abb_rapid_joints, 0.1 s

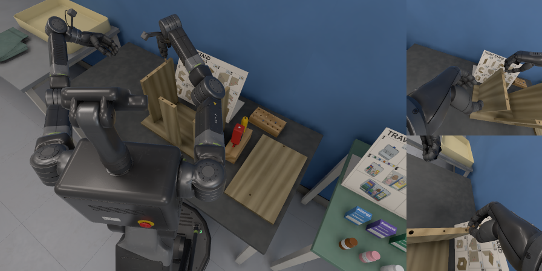R joints 92 -3 -54 43 56 -76 9, 666 42 365, 0 0 -100, 86 50 0, 0, tips 15 41 123, 23 54 125, 6 56 124, -10 42 57, -22 41 52. L joints 77 27 -10 46 71 -100 20, 619 269 396, -29 -76 -58, -95 17 25, 44, tips 15 -17 124, 21 -77 126, 4 -76 125, -13 -77 122, -28 -79 109. Torso joints 287. Base. Camera -237 -235 1050, 56 6 -83, 11 -99 0
T_ROB_R: MoveAbsJ [91.8,-2.6,-54.3,42.9,55.9,-75.9,8.6], vmax, fine, tool0;
T_ROB_R: g_MoveTo 0.0;
T_ROB_R: Set_thumb [15.1,40.8,123.1];
T_ROB_R: Set_index [23.2,54.1,124.9];
T_ROB_R: Set_middle [6.5,56.4,124.4];
T_ROB_R: Set_ring [-10.5,42.2,57.3];
T_ROB_R: Set_little [-21.8,41.1,52.2];
T_ROB_L: MoveAbsJ [77.4,27.4,-9.9,46.2,70.8,-100.0,20.2], vmax, fine, tool0;
T_ROB_L: g_MoveTo 44.4;
T_ROB_L: Set_thumb [15.3,-17.1,124.4];
T_ROB_L: Set_index [20.8,-76.6,125.8];
T_ROB_L: Set_middle [3.9,-76.5,125.0];
T_ROB_L: Set_ring [-12.9,-77.0,121.7];
T_ROB_L: Set_little [-27.6,-79.1,109.0];
Set_torso [287.0];
Set_base [0.0,0.0,0.0];

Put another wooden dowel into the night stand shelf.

T_ROB_R: MoveAbsJ [91.5,-2.2,-54.3,43.7,55.8,-76.1,8.8], vmax, fine, tool0;
T_ROB_R: Set_thumb [15.2,44.6,121.8];
T_ROB_R: Set_index [22.5,52.2,124.0];
T_ROB_R: Set_middle [6.4,54.5,123.6];
T_ROB_R: Set_ring [-10.7,42.5,57.0];
T_ROB_R: Set_little [-21.4,41.0,52.2];
T_ROB_L: Set_thumb [15.4,-17.0,124.4];
T_ROB_L: Set_index [21.6,-76.4,125.3];
T_ROB_L: Set_middle [3.9,-76.6,124.6];
T_ROB_L: Set_ring [-12.9,-77.7,121.7];
T_ROB_L: Set_little [-27.5,-79.0,109.0];
Set_base [0.1,0.0,0.0];
